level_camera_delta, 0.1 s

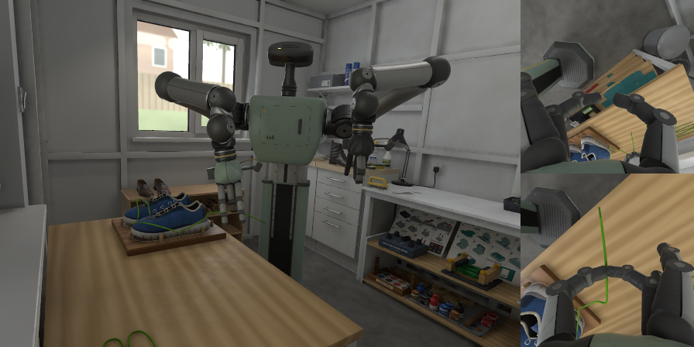R -57 255 845, 21 98 0, 2 0 -100, 0, tips 0 -8 130, 23 78 145, 0 5 132, -23 77 145. L 305 171 923, 1 100 0, -18 1 -98, 15, tips 0 17 129, 23 -102 129, 0 -16 131, -23 -103 129. Base. Camera 1216, 1 17 99, 100 -5 0

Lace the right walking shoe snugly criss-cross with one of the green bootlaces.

R500500500t500510493i500500500m500484489r500500500 L500500500500500500501t500500500i500500500m500499500r500501501 B500500500
